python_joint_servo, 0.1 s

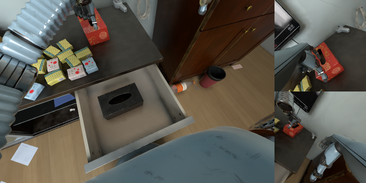R joints 14 91 50 135 81 -85 48, 523 -292 855, 0 0 -100, 100 0 0, 108, tips 16 23 126, 25 155 127, 7 155 127, -11 156 122, -28 156 103. L joints 95 26 -44 73 26 -86 57, 791 -30 691, -9 -1 -100, -99 -7 9, 43, tips 16 -43 127, 16 -135 127, 7 -69 82, -9 -63 71, -20 -60 62. Torso joints 91. Camera 241 -24 1013, 39 -16 -91, -39 -92 0
right.servo_j([0.249, 1.595, 0.864, 2.348, 1.407, -1.484, 0.840])
right.gripper.move(0.108)
right.move_thumb(0.016, 0.023, 0.126)
right.move_index(0.025, 0.155, 0.127)
right.move_middle(0.007, 0.155, 0.127)
right.move_ring(-0.011, 0.156, 0.122)
right.move_little(-0.028, 0.156, 0.103)
left.servo_j([1.653, 0.445, -0.763, 1.281, 0.460, -1.496, 0.991])
left.gripper.move(0.043)
left.move_thumb(0.016, -0.043, 0.127)
left.move_index(0.016, -0.135, 0.127)
left.move_middle(0.007, -0.069, 0.082)
left.move_ring(-0.009, -0.063, 0.071)
left.move_little(-0.020, -0.060, 0.062)
torso.move(0.091)

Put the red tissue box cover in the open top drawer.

right.servo_j([0.228, 1.582, 0.799, 2.361, 1.359, -1.443, 0.847])
left.servo_j([1.620, 0.430, -0.783, 1.242, 0.454, -1.448, 0.995])
left.move_index(0.016, -0.136, 0.127)
left.move_middle(0.008, -0.069, 0.082)
left.move_ring(-0.009, -0.062, 0.070)
torso.move(0.105)
